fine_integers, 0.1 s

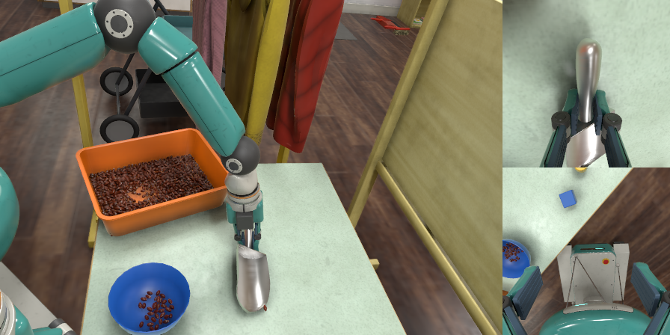R 551 32 281, 0 0 -100, 0 -100 0, 96. L 487 519 24, 18 7 -98, 79 59 19, 15. Camera 759 22 684, -40 67 -62, 79 59 13
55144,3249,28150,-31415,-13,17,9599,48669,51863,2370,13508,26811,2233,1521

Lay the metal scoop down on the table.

55140,3247,28145,-31416,-13,8,9600,48658,51841,2366,13517,26820,2215,25
